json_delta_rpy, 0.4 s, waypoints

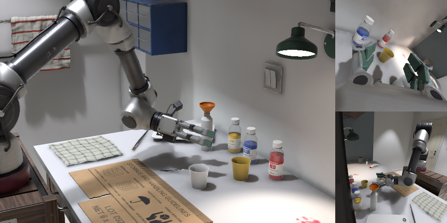R 888 -57 109, 64 -74 -18, -64 -65 40, 82. Camera 150 -1327 667, 41 86 -31, 90 -43 -1

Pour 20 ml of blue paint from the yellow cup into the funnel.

{"arm": {"position": {"x": 10.5, "y": -14.6, "z": -25.4}, "rotation": {"roll": 18.3, "pitch": -12.9, "yaw": -13.6}}}
